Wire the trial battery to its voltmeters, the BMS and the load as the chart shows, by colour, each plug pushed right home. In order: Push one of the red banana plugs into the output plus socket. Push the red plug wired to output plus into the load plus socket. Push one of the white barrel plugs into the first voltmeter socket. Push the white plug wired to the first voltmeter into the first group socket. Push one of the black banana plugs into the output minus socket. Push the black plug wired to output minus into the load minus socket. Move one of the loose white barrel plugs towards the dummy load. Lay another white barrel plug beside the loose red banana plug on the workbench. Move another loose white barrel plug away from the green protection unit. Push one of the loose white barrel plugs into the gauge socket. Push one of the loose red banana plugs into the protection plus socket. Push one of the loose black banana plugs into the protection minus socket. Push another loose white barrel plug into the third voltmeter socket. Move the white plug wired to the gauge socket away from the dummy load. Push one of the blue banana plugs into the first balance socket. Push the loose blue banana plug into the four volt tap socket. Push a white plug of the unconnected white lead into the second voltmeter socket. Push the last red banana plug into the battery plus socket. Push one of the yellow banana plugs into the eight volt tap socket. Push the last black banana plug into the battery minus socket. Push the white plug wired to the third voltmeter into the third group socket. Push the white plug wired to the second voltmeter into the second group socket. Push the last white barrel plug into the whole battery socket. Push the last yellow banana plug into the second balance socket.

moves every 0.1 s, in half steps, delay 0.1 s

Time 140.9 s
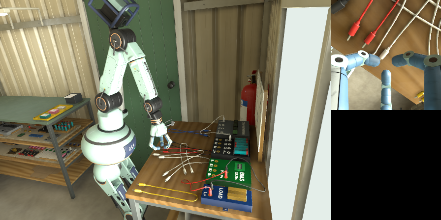C523 R481661503510599494502494400023t500480632i517510632m483510632e445522528

R547456453490438501500
R543468456493438504500
R541476457493436506500
R541480457493436506500
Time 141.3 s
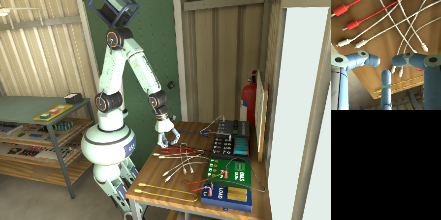C523 R492652492512599493553487416023t500480632i517510632m483510632e442520528

R540484459496438507500
R539488461497438509500
R537492462496438507500
R535496463498436507500
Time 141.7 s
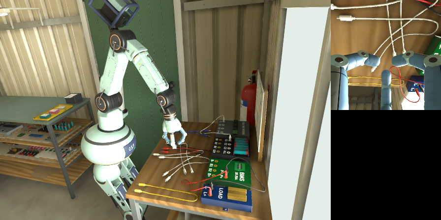C523 R501649483509599495587490451023t500480632i517510632m483510632e447524524

R533500465500438508500
R530504468501438510500
R524508476500444508500
R520512482502452508500
